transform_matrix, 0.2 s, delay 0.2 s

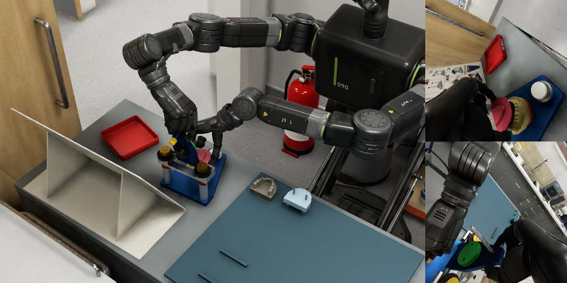R 613 -227 229, 17 1 -99, -8 100 0, 19, tips 15 23 124, 14 70 125, 6 45 63, -10 43 56, -22 42 51. L 532 -235 80, 42 2 -91, -7 100 -1, 39, tips 15 -10 125, 15 -82 126, 6 -44 67, -10 -42 59, -22 -41 53. Base. Camera 1465 540 1293, -57 -44 -69, -60 80 -2
right matrix: -0.982 -0.079 0.169 0.613 -0.078 0.997 0.012 -0.227 -0.170 -0.002 -0.986 0.229; gripper: 0.019; thumb: 0.015 0.023 0.124; index: 0.014 0.070 0.125; middle: 0.006 0.045 0.063; ring: -0.010 0.043 0.056; little: -0.022 0.042 0.051
left matrix: -0.903 -0.070 0.424 0.532 -0.070 0.997 0.017 -0.235 -0.424 -0.014 -0.906 0.080; gripper: 0.039; thumb: 0.015 -0.010 0.125; index: 0.015 -0.082 0.126; middle: 0.006 -0.044 0.067; ring: -0.010 -0.042 0.059; little: -0.022 -0.041 0.053
base: 0.000 0.000 0.000

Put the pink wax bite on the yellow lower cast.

right matrix: -0.982 -0.079 0.170 0.613 -0.079 0.997 0.011 -0.227 -0.171 -0.003 -0.985 0.230; gripper: 0.005; thumb: 0.016 0.046 0.117; index: 0.018 0.047 0.118; ring: -0.010 0.042 0.056; little: -0.021 0.042 0.051
left matrix: -0.902 -0.069 0.427 0.532 -0.070 0.997 0.014 -0.235 -0.427 -0.017 -0.904 0.074; gripper: 0.023; thumb: 0.015 -0.015 0.124; index: 0.015 -0.077 0.126; middle: 0.006 -0.045 0.067; ring: -0.011 -0.042 0.059
